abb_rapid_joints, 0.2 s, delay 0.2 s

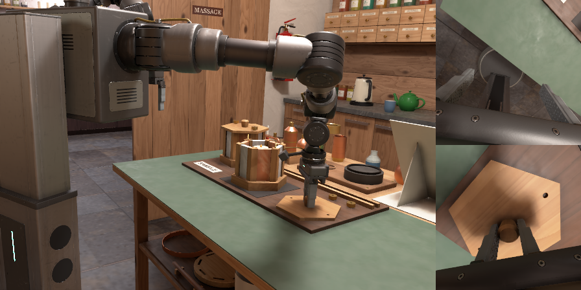R joints 89 73 -121 96 -59 -3 -13, 395 -561 838, 0 0 -100, 82 57 0, 31. L joints 126 -5 -104 128 -55 18 -136, 317 -3 1075, 0 0 -100, 0 -100 0, 110. Torso joints 776. Base. Camera -670 -883 1252, 83 50 -23, 52 -85 3
T_ROB_R: MoveAbsJ [89.4,73.5,-120.6,95.9,-59.1,-3.1,-13.2], vmax, fine, tool0;
T_ROB_R: g_MoveTo 30.8;
T_ROB_L: MoveAbsJ [125.6,-4.5,-103.8,127.8,-55.1,18.3,-136.3], vmax, fine, tool0;
T_ROB_L: g_MoveTo 110.0;
Set_torso [776.4];
Set_base [0.0,0.0,0.0];

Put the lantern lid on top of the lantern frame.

T_ROB_R: MoveAbsJ [92.2,74.8,-119.4,97.7,-62.9,-2.9,-12.7], vmax, fine, tool0;
T_ROB_R: g_MoveTo 0.3;
T_ROB_L: MoveAbsJ [125.6,-4.5,-103.7,128.0,-55.1,18.2,-136.2], vmax, fine, tool0;
